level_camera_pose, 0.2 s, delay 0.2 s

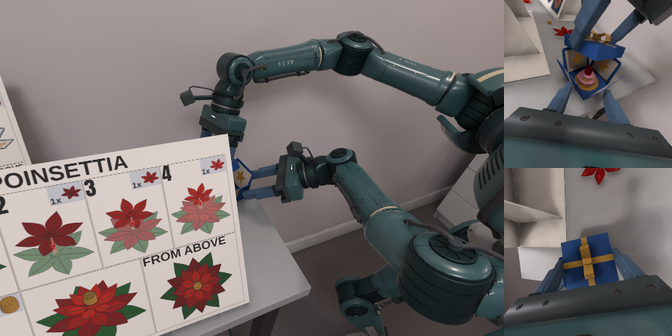R -47 450 523, -18 91 -38, -56 22 80, 85. L 45 494 511, -87 47 14, 16 1 99, 57. Base. Camera 539, 6 65 75, 100 -10 0
R488613381482591462444522580085 L511624378413547514516501599057 B500500500

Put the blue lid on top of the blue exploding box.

R493612380479590463443520580083 L509623378413547514516501599051
